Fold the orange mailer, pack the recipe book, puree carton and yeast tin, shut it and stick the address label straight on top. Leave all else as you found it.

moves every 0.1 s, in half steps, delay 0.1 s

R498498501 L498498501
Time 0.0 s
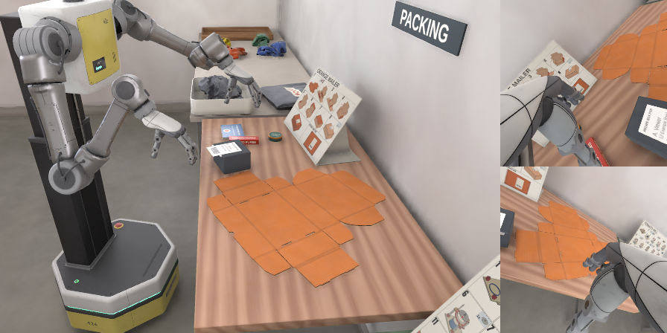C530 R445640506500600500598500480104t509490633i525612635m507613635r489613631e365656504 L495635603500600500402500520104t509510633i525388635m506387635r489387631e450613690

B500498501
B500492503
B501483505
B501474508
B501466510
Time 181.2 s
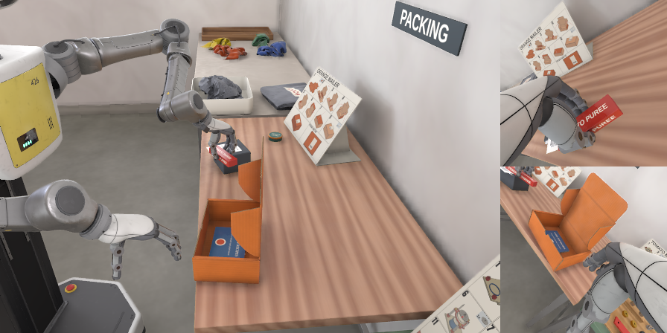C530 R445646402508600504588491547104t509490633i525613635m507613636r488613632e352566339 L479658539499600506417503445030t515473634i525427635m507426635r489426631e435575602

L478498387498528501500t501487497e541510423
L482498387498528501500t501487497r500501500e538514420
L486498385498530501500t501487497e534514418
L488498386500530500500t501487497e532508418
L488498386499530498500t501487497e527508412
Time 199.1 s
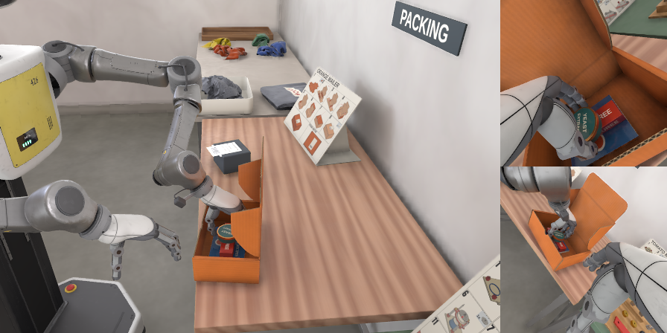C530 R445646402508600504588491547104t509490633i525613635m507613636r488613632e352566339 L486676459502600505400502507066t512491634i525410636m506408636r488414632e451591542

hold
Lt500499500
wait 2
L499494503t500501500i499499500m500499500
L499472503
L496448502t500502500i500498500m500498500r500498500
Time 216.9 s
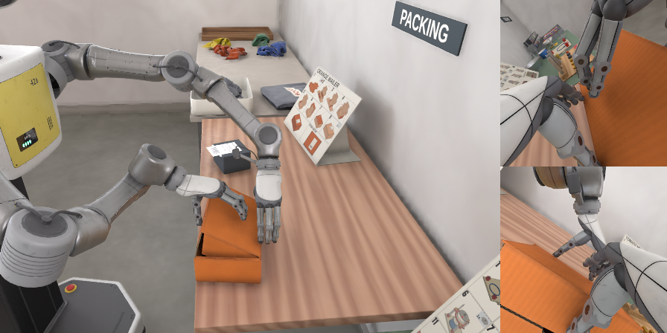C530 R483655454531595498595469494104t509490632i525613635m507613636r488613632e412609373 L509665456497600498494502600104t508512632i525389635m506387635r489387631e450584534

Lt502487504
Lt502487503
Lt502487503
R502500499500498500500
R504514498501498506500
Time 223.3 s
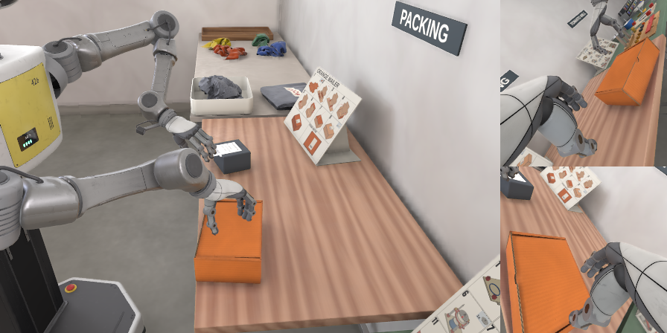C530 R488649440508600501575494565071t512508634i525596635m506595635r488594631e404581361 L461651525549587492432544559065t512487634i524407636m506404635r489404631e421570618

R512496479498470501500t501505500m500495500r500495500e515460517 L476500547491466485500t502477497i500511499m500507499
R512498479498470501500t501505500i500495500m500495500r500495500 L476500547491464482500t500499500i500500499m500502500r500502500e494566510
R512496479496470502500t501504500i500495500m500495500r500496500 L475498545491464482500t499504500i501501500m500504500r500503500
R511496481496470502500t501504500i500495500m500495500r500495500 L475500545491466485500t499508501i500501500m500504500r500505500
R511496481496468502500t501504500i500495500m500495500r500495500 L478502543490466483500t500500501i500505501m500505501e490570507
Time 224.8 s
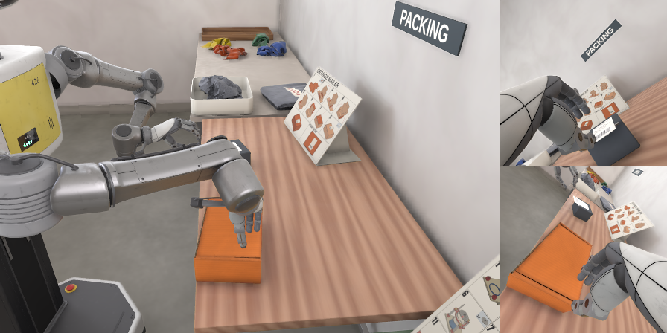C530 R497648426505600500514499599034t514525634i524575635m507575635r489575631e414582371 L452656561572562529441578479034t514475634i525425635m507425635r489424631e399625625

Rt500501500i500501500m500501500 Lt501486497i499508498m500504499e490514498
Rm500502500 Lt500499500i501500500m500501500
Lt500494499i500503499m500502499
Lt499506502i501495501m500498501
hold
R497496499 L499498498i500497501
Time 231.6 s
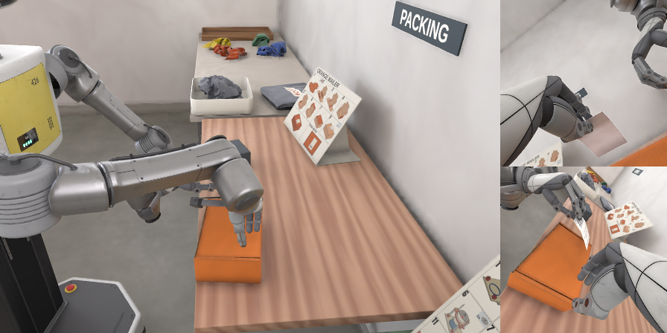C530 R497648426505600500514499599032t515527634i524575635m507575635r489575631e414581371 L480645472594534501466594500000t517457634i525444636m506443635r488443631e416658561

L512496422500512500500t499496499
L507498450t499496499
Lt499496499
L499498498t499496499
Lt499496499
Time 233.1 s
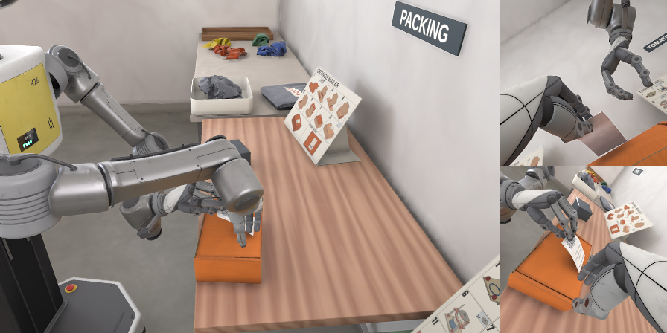C530 R497648426505600500514499599032t515527634i524575635m507575635r489575631e414581371 L481653457594533493467594503000t517457634i525444636m506443635r488443631e416658548

L475536503t498496499e484514499
L479532503t498496498
L484526503t498496498
L490518502t498496499
Lt498496499
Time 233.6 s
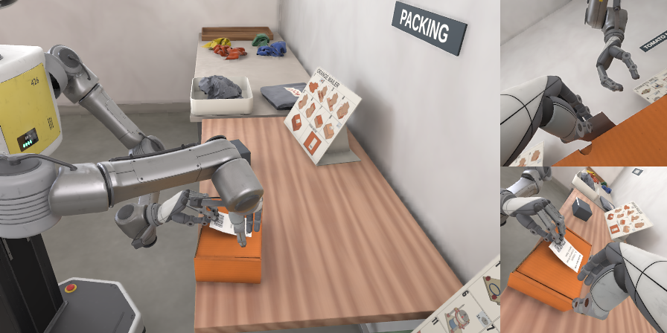C530 R497648426505600500514499599032t515527634i524575635m507575635r489575631e414581371 L476661458594533493467594503000t517457634i525444636m506443635r488443631e413662549

Lt498496499
Lt498496498
Lt498496498
Lt498496499
Lt498496499
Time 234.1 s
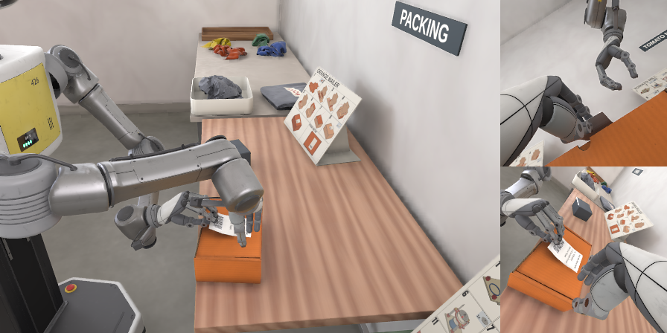C530 R497648426505600500514499599032t515527634i524575635m507575635r489575631e414581371 L476662458594534493466594503000t517457634i525444635m506443635r488443631e412662549

L500498504t498495499
Lt498495499
L498498505t498496499
Lt498496498
Lt498496498
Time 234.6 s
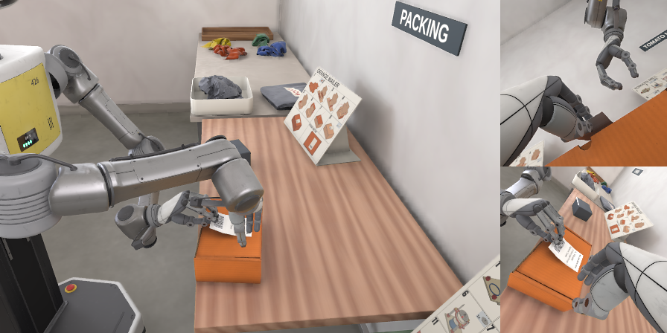C530 R497648426505600500514499599032t515527634i524575635m507575635r489575631e414581371 L476662458594534493466594503000t517457634i525444636m506443635r488443631e412662549

R496498506 Lt498496498
R498504523 Lt498496499
R499510545 Lt498495499
R500518571 Lt498495499
R501522588e532510540 L499498503t498495499
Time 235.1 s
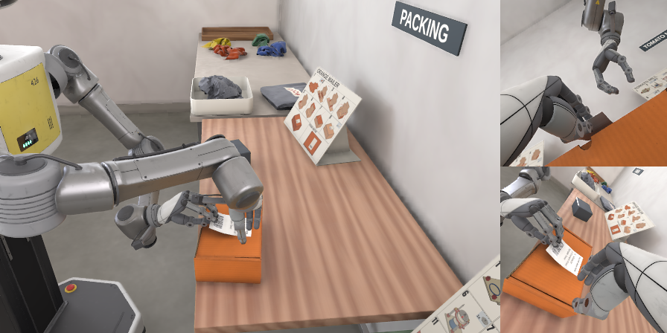C530 R497650431505600500514499599032t515527634i524575635m507575635r489575631e415582372 L476662458594534493466594503000t517457634i525444635m506443635r488443631e412662549

R501524597e536506547 Lt498496498
R500526595 Lt498496498
R498534580 Lt498496498
R498542561 Lt498495499
R500546538 Lt498495499
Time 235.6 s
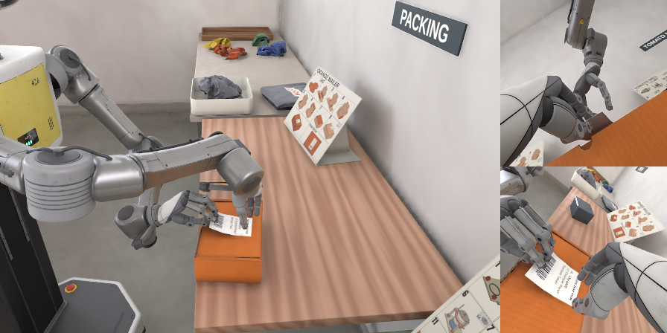C530 R498658453504600500514500599032t515527634i524575635m507575635r489575631e422584383 L476662458594534493466594503000t517458634i525444635m506443635r488443631e412662549

R500542518 Lt498495499
R497534508 Lt498496499
R497522504 Lt498496498
R496516502 Lt498495498
L498498501499500503500t498496499i500502500
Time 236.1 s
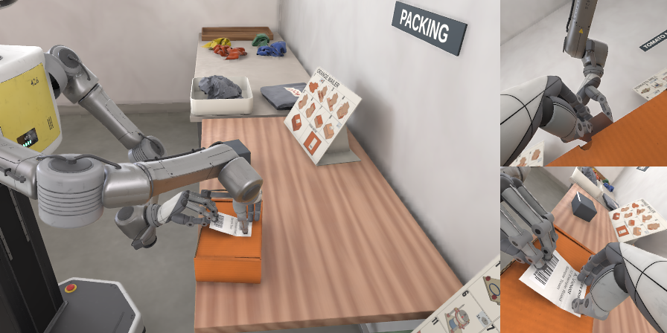C530 R498665457505600500515499599032t515526634i524574635m507575635r489575631e424590387 L476662458594534493467594503000t517458634i525444635m506443635r488443631e412662549

R497516499 L498494501499500507500t499499500i500501500m500501500
Ri501502501 L500488500501500511500t500501500i500499500m500499500r500499500
L500486500501500513500t500501500m500498500
R497516499500500500500i501503501 L498486501500500513500t500501500i500498500r500498500
L495490503500500509500t500501500i500498500m500498500r500498500
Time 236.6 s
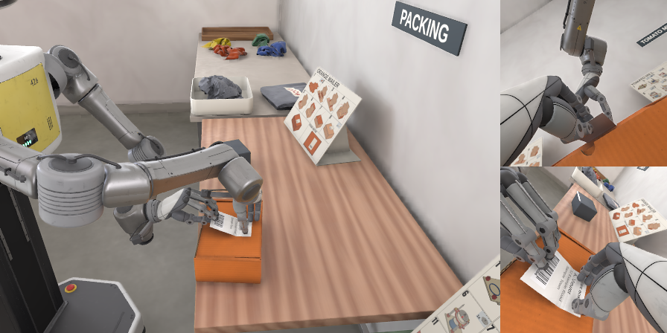C530 R498665457505600500515499599032t515526634i525573635m507575635r489575631e424590387 L476660458591542494458591503002t517461635i525443636m506442635r488442631e412662549

Rt500502501 L492494502500500504500t500502499i500496500m500496500r500496500
L488496503t499505499i500491500m500493500r500493500
L486496502t499505499r500493501
Ri500503501 L481496502t500503499
R497516499i500503501 L479498503t500501499m500498501
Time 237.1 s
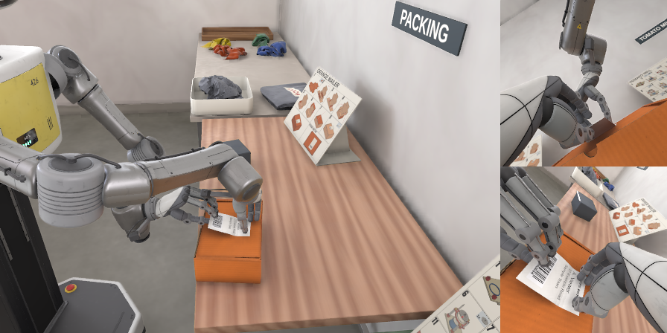C530 R498665457505600500515500599029t515530634i525574635m507575635r489575631e424590387 L474660458590544494457590503018t515469635i525434636m506435635r488434631e411663549

Rt499497501 L477498502
Rt499496500 L476496500t500498499e496500502
Rt499495500 L474496501
L470496503t501497499
L478498501t501496499
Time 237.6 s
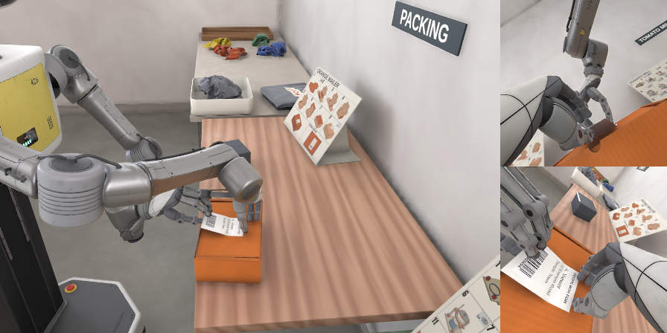C530 R498665457505600500514499599031t515527634i525574635m507575635r489575631e424590387 L470660459590544494457590503019t515469634i525434636m506434636r488434632e410664550

Ri499504501
hold
hold
Rt499497501
Lt500499501
Lt500500501
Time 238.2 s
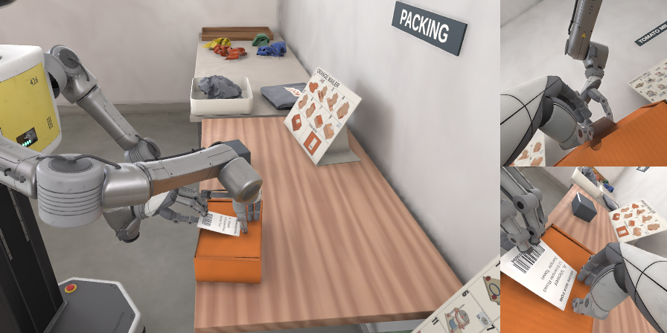C530 R498665457505600500514499599032t515527634i525575636m507575635r489575631e424590387 L468660459590544494457590503015t516465633i525434636m506434636r488434632e409664550

L503500501
hold
hold
L500500500
hold
R498510496 Li500505499m500504499r500504500
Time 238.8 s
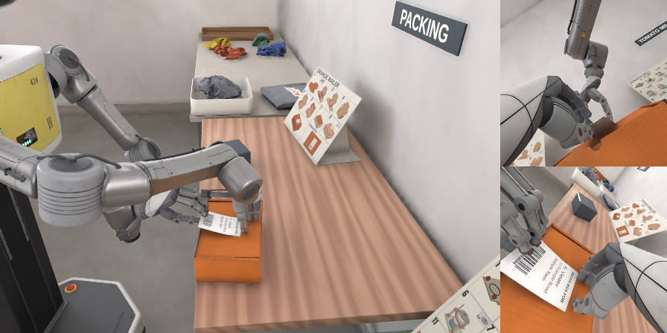C530 R498665457505600500514499599032t515527634i525575636m507575635r489575631e424590387 L468660459590544494457590503015t516465634i525434636m506434636r488434632e409664550

R498498496 Li500506499m500506499r500506500
R497474495e501482497 Li500506500
R498438492t499497500i500502500e498462492 Li500504500m500504500r500506500
R496420469t500501499i500499499e489454476 Li500504500m500504500r500506500
R493434433i500498499 Li500505500m500504500
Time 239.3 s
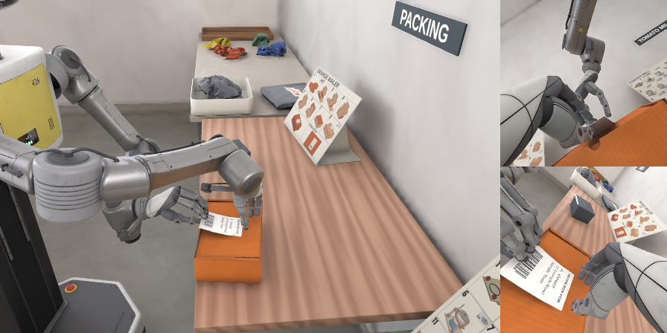C530 R498658456505600500514499599036t514524635i524577636m507575635r489575631e424586385 L469660458590544494456590503009t516465634i525441635m506440635r488441632e409665550

R494458412t500502500i500498500 Li500504500m500504500
R496476420t500501500 Lt500496499i499501499m500499500r500502500
R498484448 L503494501499500498500t500494499i499500499m500499500
R499492478 L504484503500500496500t501493498i499501499m500500499r500502500
L509472505500500491500t500495499r500502500
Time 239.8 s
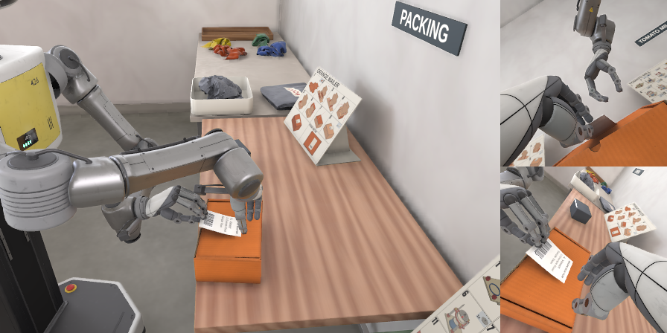C530 R498649438505600500515499599033t515526634i524575636m507575635r489575631e418582376 L469659458590543494457590503002t517461633i524444634m506442635r488446632e409664550

L513462505499500487500
L521458501499498487500t500498500m500501500
L524458500499498489500t500498500e529478495
L530464499499500494500t500498500
L538472500i500502500r500501500
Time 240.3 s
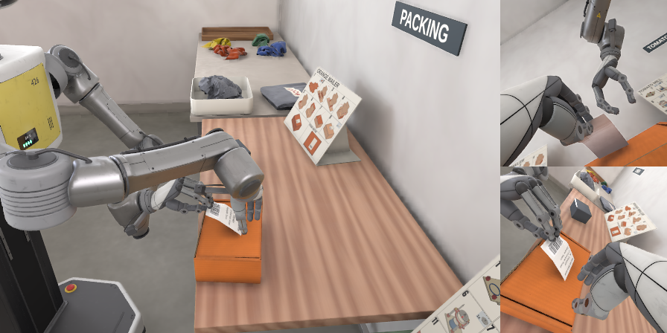C530 R498649438505600500515499599033t515526634i524575636m507575635r489575631e417582375 L475649458594534494466594502000t517459633i524445635m506443635r488447632e415660549

L539480499m500502500
L534488502t500498499
L521494501t500497499i500503499
L508498503t500496499
L501498502t500496499
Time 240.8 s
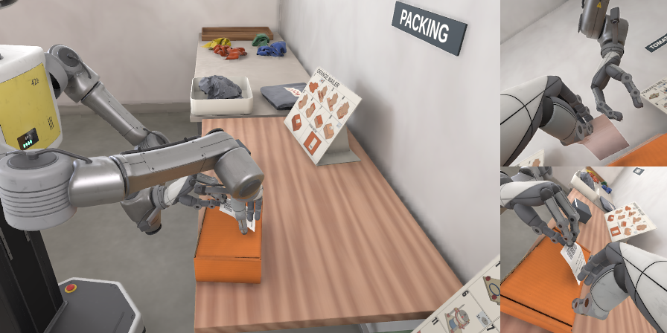C530 R498649438505600500515499599033t515526634i524575636m507575635r489575631e417582375 L482646458594534494466594502000t517459634i525446635m507444635r488448632e418657549

Lt500496499
Lt500496499m500502499
Lt500496499
Lt500496499
R497498504 L496496502
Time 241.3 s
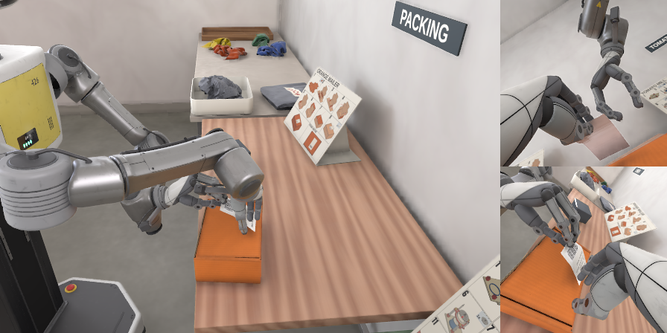C530 R498649438505600500515499599033t515526634i524575636m507575635r489575631e417582375 L482646458594534494466594502000t517459634i525446635m507444635r488448632e418657549

hold
hold
R499498503 L497498504
hold
L497500504
L496508502
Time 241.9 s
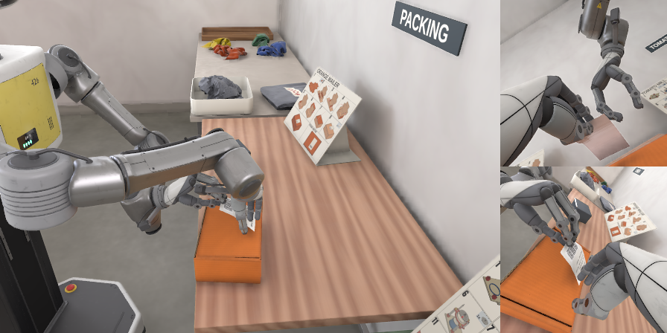C530 R498649438505600500514499599033t515526634i524575636m507575635r489575631e418582376 L482646458594534494466594502000t517459634i525445635m507444635r488448632e418657549

L494516501
L491526500500498500500
L485534501e490508494
L480536500
L479534503
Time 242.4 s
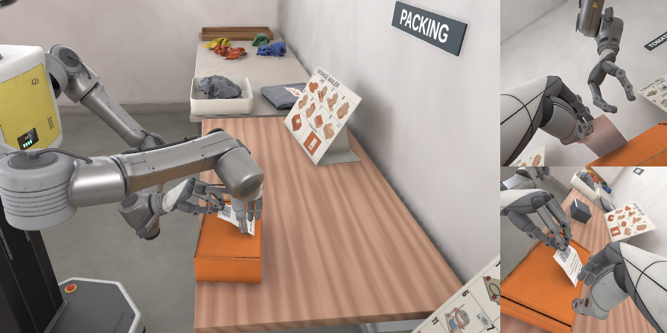C530 R498649438505600500515499599033t515526634i524575636m507575635r489575631e417582376 L480653458594534495466594502000t517459634i525446635m507444635r488448632e416659548

L478532504
L478532504
L481528502
L488522503
L495512503t501496499
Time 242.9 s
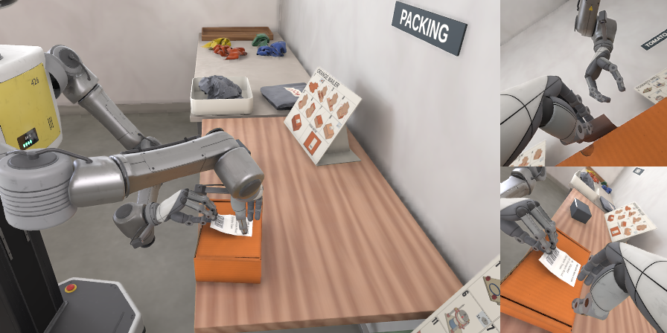C530 R498649438505600500515499599033t515526634i524575636m507575635r489575631e418582376 L475661458594534495466594502000t517459634i525446635m507444635r488448632e412662548

Lt501496499
Lt501496499
Lt501496499i499503499
R496500506 Lt501496499
R498506523 Lt501496499
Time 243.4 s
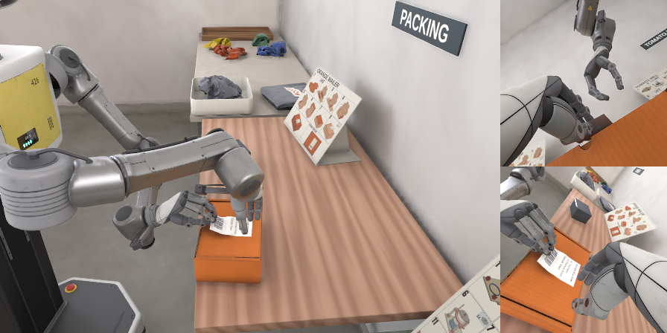C530 R498649438505600500515499599033t515526634i524575636m507575635r489575631e418582376 L475662458594534495466594502000t517459634i525446635m507444635r488448632e411663548

R499516545e521506526 Lt501496499
R499528569e526510536
R499538582e528520545
R498548572e524532542
R499554549e520536537
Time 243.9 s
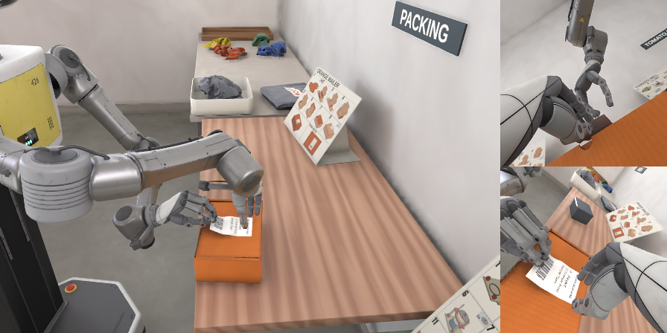C530 R498656452505600500514500599033t515526634i524575636m507575635r489575631e422584382 L475662458594534495466594502000t517459634i525446635m507444635r488448632e411663548

R498550525e512530525
R498538510e504526514
R495528503
R496522502
Rt500501500 Lt502495499
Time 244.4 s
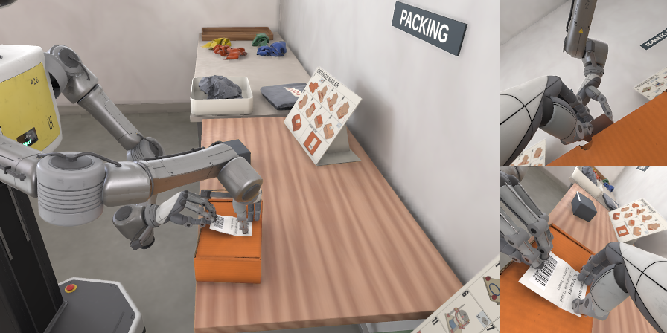C530 R498665457505600500515499599033t514526634i524574635m507575635r489575631e424589387 L475662458594534495466594502000t517459634i525445635m507445635r488448632e411663548

R497522499i501501500 Lt502495499m500501500
Rt500504500i500499500m500499500 Lt502495499
Rt501509498i500496499m500498499 Lt502495499
Rt501515497i500493499m500496499 Lt502495498i499504499m500502499
Rt501516497 Lt502495498
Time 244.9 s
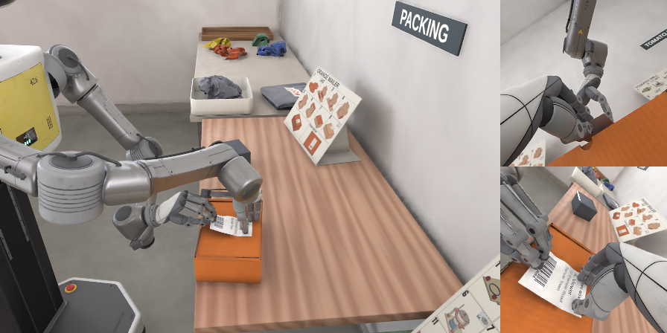C530 R498665458505600500515500599028t515529633i525573635m507573634r489575631e425590387 L475662458594534495466594502000t517459634i525445635m507444636r488448632e411663548

Rt501512498i499493499
Rt499503500i500497500
R494516492t498487503i500506502m500504501
R497500493i501507502
R493482494t497485503i501507502
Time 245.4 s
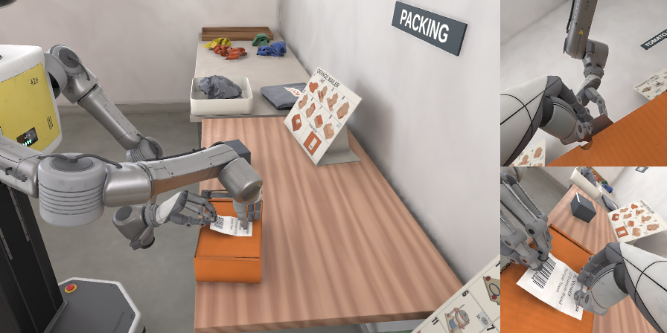C530 R498665458505600501515498599019t517537632i524571634m507573635r489575631e425590387 L475662458594534495466594502000t517459634i524446635m507445635r488448632e411663548

R475474498499500503500t498487502i501506502
R456472501502500504500t499495500i500501500
R451488503504500503500t500501499i500498499 L498496501500500504500
R461506503504500503500i500497499e491502485 L502496499501500511500
R478522501e496510495 L504496500501500515500
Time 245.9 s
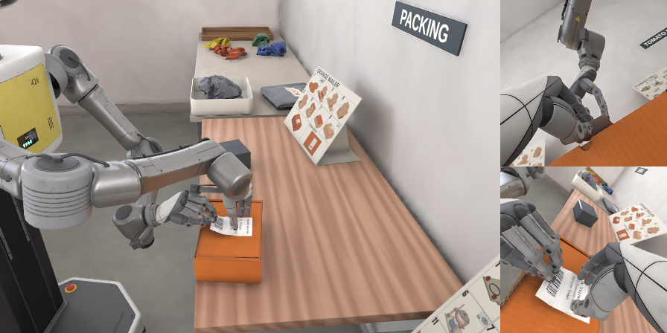C530 R490662458503600502515497599034t514525634i525576635m507575635r489575631e421587381 L475662458592538495462593502000t517459634i524446635m507445635r488448632e411663548

R492528502e503516505 L505496502501500513500
R497526504t500501500 L504498503502500508500
R496522502 Lt502495499m499500500r500502499
Rt500501501 Lt502494499
Lt503494498i500502499m500501499
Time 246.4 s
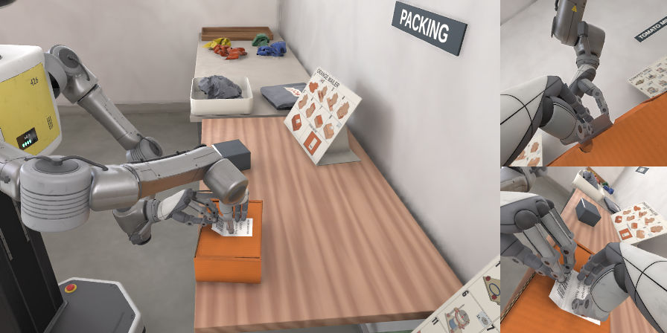C530 R489665457503600502515498599033t515526633i525575635m507575635r489575631e421588381 L476662458590544495456590503000t517460634i524446635m506445635r488447633e411663548

Rt500501501 Lt503494498
Rt500501501 Lt503494498
Lt503494498m500501500
Rt500501501 Lt503494498i499503499
Lt503494498
Lt503494498
Lt502495499i500502499
L498496501t501498500i500501500r500501500
L498492501t500501500i500499500m500499500r500499500
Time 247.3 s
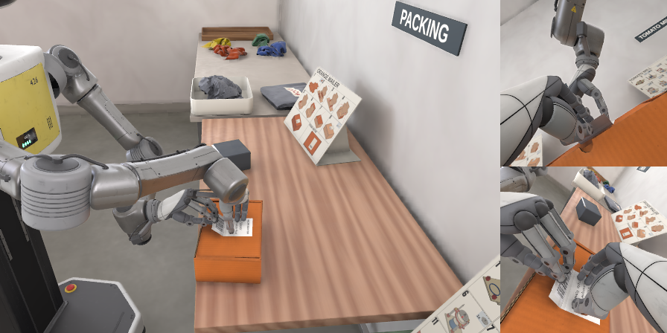C530 R489665457502600501515499599032t515526634i525575635m507575635r489575631e421588381 L476662458590543495457590503000t517460634i525446635m507446635r488447632e411663548

L498490501
L499488503t500500499i500498500m500498500r500498500
L496492502t500499499i500498500m500498500r500498500
L495494503t500499499i500496500m500496500r500496500
L493498503t500502499i500491500m500491500r500492500
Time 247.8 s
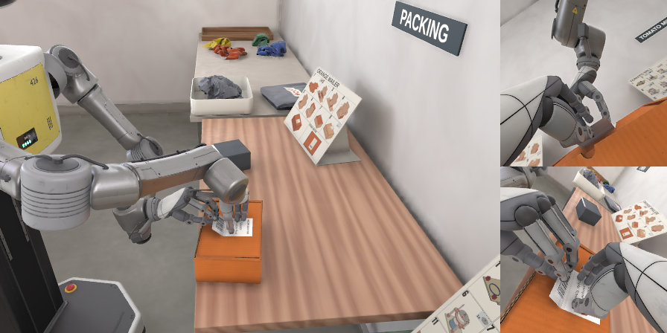C530 R489665457502600501515499599032t515527634i525575635m507575635r489575631e421587381 L476660458590543495457590503007t516467635i524444635m507443635r488444632e411663548

L491498504t500502498i500490500m500491500r500491499
L490498502r500491499
L488496503e503498501
L486496504
L484496503t501495499
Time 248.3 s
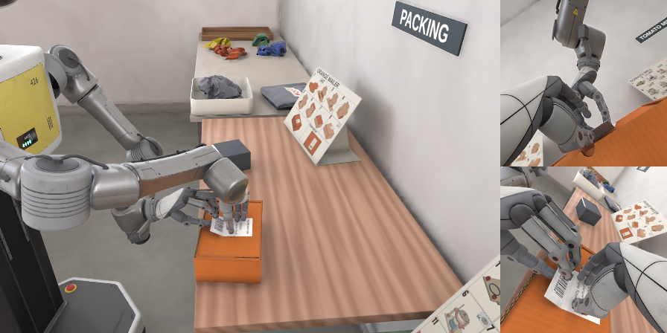C530 R489665457502600501515499599032t515527634i525575635m507575635r489575631e421587381 L475660458590543495457590503022t515472634i524434635m507434635r488433631e411663548

L484496503
R497520504 Lt501497500
hold
Rt500501500 Lt500499501
Lt500498501
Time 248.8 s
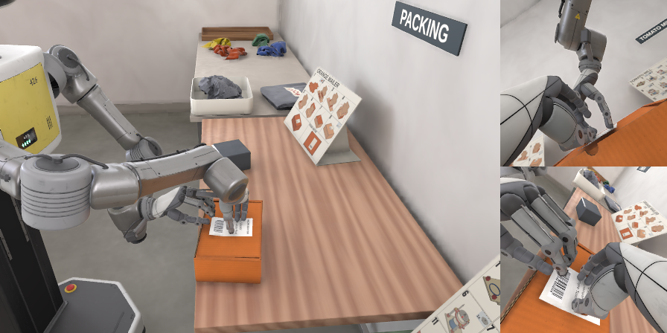C530 R489665458502600501515499599033t514526634i525575635m507575635r489575631e421588382 L473660458590543495457590503017t516467634i524434635m507434635r488433631e411663549

Lt500498501
L503500501t500498500
Rt500502500 L504502503
hold
L501500502
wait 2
L485492505t500502500i500498500m500498500r501499500
